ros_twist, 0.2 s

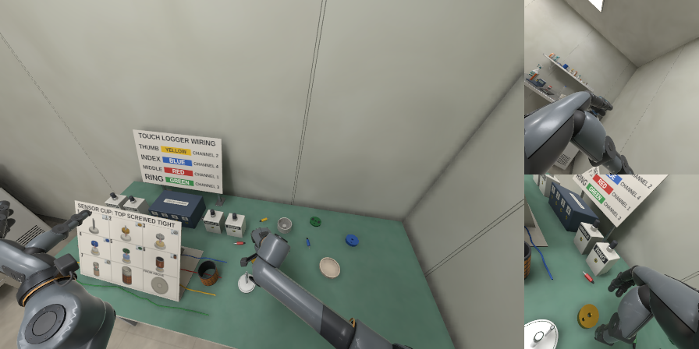R 501 -48 87, 3 1 -100, 99 13 3, 65, tips 17 6 124, 27 87 125, 6 88 125, -13 40 67. L 429 387 469, 99 12 -3, 10 -92 -38, 96, tips 17 13 122, 29 -106 123, 6 -107 125, -18 -107 121. Base. Camera 134 -10 777, 75 -10 -65, -13 -99 0

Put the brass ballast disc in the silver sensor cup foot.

right_twist: {linear: {x: -0.006, y: 0.000, z: -0.027}, angular: {x: -0.05, y: 0.00, z: 0.00}}
right_gripper: {position: 0.065}
right_thumb: {thumb_x: 0.000, thumb_y: 0.000, thumb_z: 0.000}
right_index: {index_x: 0.000, index_y: 0.000, index_z: 0.000}
right_middle: {middle_x: 0.000, middle_y: 0.000, middle_z: 0.000}
right_ring: {ring_x: 0.000, ring_y: 0.000, ring_z: 0.000}
left_twist: {linear: {x: 0.000, y: 0.000, z: 0.000}, angular: {x: 0.00, y: 0.00, z: 0.00}}
left_gripper: {position: 0.096}
left_thumb: {thumb_x: 0.000, thumb_y: 0.000, thumb_z: 0.000}
left_index: {index_x: 0.000, index_y: 0.000, index_z: 0.000}
left_middle: {middle_x: 0.000, middle_y: 0.000, middle_z: 0.000}
left_ring: {ring_x: 0.000, ring_y: 0.000, ring_z: 0.000}
cmd_vel: {linear: {x: 0.000, y: 0.000}, angular: {z: 0.00}}
